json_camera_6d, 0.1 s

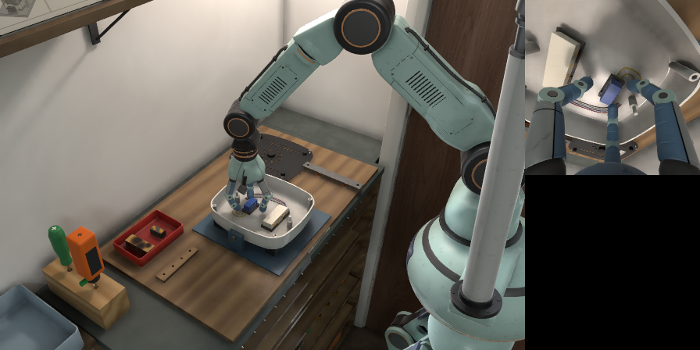R -34 67 1254, 4 77 63, -83 -33 46, 52, tips 0 -41 149, 27 17 149, -24 15 150. Base. Camera 892, 0 -79 -61
{"arm": {"position": [-0.034, 0.067, 1.254], "rotation": [-0.562, 0.543, -0.623, -0.826, -0.329, 0.458], "gripper": 0.052, "thumb": [0.000, -0.041, 0.149], "index": [0.027, 0.017, 0.149], "middle": [-0.024, 0.015, 0.150]}, "base": [0.000, 0.000, 0.000]}

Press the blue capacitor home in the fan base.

{"arm": {"position": [-0.034, 0.066, 1.253], "rotation": [-0.563, 0.543, -0.623, -0.826, -0.331, 0.457], "gripper": 0.050, "thumb": [0.000, -0.039, 0.147], "index": [0.025, 0.015, 0.146], "middle": [-0.025, 0.015, 0.147]}, "base": [0.000, 0.000, 0.000]}
